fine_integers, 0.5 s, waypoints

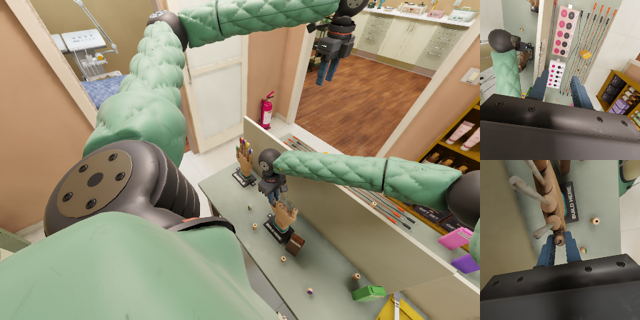R 488 337 968, 0 -26 -97, -100 0 0, 18. L 711 406 1402, 0 0 -100, 100 0 0, 41. Base. Head 53 46. Camera 114 75 1676, 41 55 -73, 80 -60 0
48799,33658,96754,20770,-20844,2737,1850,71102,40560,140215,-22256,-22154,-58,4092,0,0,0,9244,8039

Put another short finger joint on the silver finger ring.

48825,33610,96679,20876,-20775,2747,3950,71138,40618,140243,-22255,-22152,-56,4144,1,0,2,9227,8024
